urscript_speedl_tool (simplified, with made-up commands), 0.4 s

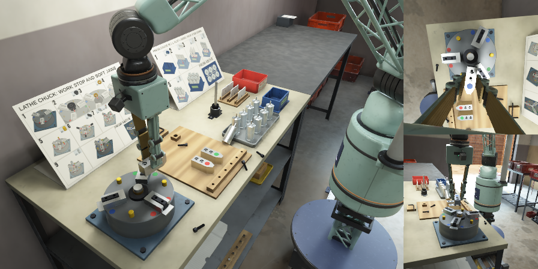R -138 522 624, 3 100 2, -70 1 72, 30. Base. Camera 701, 0 58 81, 100 -1 0

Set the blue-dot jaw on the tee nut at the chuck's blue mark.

speedl(in_tool([0.241, 0.012, 0.011, 0.00, -0.01, 0.62]), a=5)
rq_move(230)
set_base([0.000, 0.000, 0.000])
